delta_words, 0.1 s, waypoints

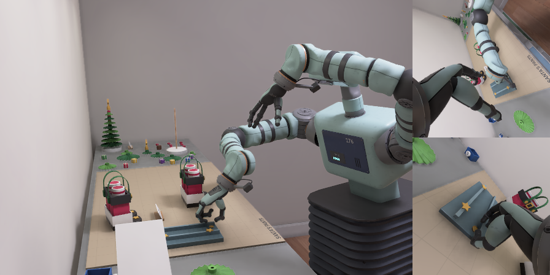R -3 506 1181, -2 100 0, -97 -2 -23, 10, tips 14 23 90, 14 56 91, 5 37 63. L 157 203 1151, -28 88 -38, 58 -16 -80, 81, tips 13 11 103, 18 -88 105, 3 -90 105. Base. Camera 539, -1 20 98, 100 3 0

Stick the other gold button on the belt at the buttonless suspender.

R right 0 tipnear 1 close 1t500500499i500500500m500500500 L left 79 down 10 near 51 tipaway 15 ccw 11 tipright 7t500500501i500498500m500500500 B500500500
